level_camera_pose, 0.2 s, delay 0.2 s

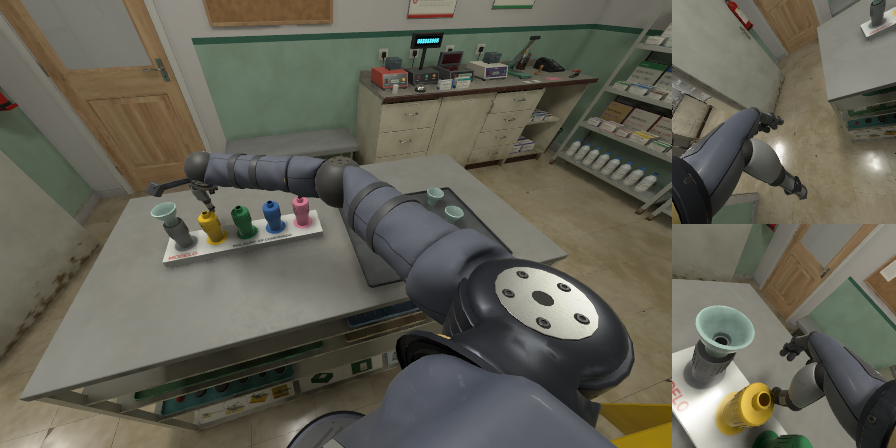R -388 455 547, -10 99 12, -63 -15 76, 53, tips 12 19 124, 24 86 126, 7 86 125, -10 40 66, -22 39 60. L -579 283 -182, 0 100 0, 65 0 -76, 96, tips 15 12 123, 21 -106 124, 4 -106 125, -13 -107 122, -28 -104 102. Base. Head -41 45. Camera 578, 0 70 71, 100 0 0
R403614387490599512437485576053t500500500i500500500m500500500r500500500l500500500 L355571204500600500565500424096t500500500i500500500m500500500r500500500l500500500 B500500500 E500500

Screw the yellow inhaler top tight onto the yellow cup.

R408615382495600506432493573070t499482500
